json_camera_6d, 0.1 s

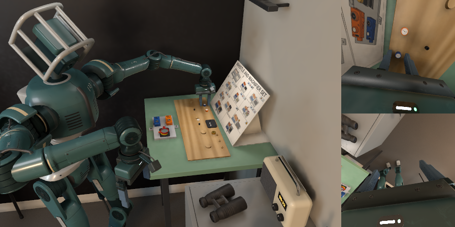R -100 221 861, 4 84 54, -43 50 -75, 110. L 200 -59 1715, 5 84 54, -99 10 -6, 34. Base. Camera 904, -4 -84 -54
{"right": {"position": [-0.100, 0.221, 0.861], "rotation": [0.902, 0.199, -0.384, -0.430, 0.499, -0.752], "gripper": 0.110}, "left": {"position": [0.200, -0.059, 1.715], "rotation": [0.106, 0.530, -0.841, -0.993, 0.096, -0.064], "gripper": 0.034}, "base": [0.000, 0.000, 0.000]}

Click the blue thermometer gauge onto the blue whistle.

{"right": {"position": [-0.100, 0.221, 0.861], "rotation": [0.902, 0.199, -0.384, -0.430, 0.499, -0.752], "gripper": 0.110}, "left": {"position": [0.200, -0.059, 1.716], "rotation": [0.106, 0.530, -0.841, -0.993, 0.096, -0.064], "gripper": 0.028}, "base": [0.000, 0.000, 0.000]}
